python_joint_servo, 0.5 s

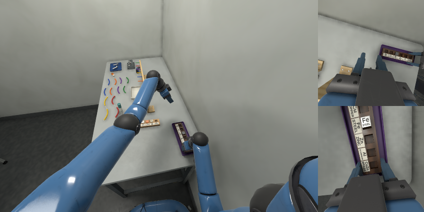R joints 4 -8 119 3 -96 -10, 434 -232 21, 26 3 -97, 10 -99 0, 54. L joints -23 62 38 25 -83 -56, 704 -150 209, 9 -49 -87, -99 -17 0, 34. Torso joints 678. Base. Head -6 47. Camera 110 -9 784, 68 -8 -73, -11 -99 0
right.servo_j([0.074, -0.138, 2.075, 0.046, -1.677, -0.167])
right.gripper.move(0.054)
left.servo_j([-0.402, 1.082, 0.665, 0.431, -1.456, -0.985])
left.gripper.move(0.034)
torso.move(0.678)
base.move(0.000, 0.000, 0.000)
head.move(-0.111, 0.816)

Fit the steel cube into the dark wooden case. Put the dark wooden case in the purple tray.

right.servo_j([0.073, -0.132, 2.070, 0.044, -1.686, -0.156])
right.gripper.move(0.069)
head.move(-0.113, 0.814)
